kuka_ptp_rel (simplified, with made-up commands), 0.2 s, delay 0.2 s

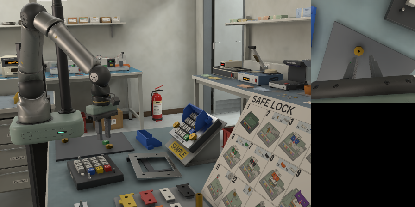R joints -10 33 28 106 -21 47 18, 466 264 58, 0 0 -100, 51 -86 0, 27. Torso joints 501. Base. Camera 1634 120 428, -94 28 -21, 29 96 -3

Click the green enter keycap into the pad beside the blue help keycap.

PTP_REL {A1 -0.40, A2 0.45, A3 0.07, A4 0.78, A5 -0.43, A6 -0.83, A7 -0.09}
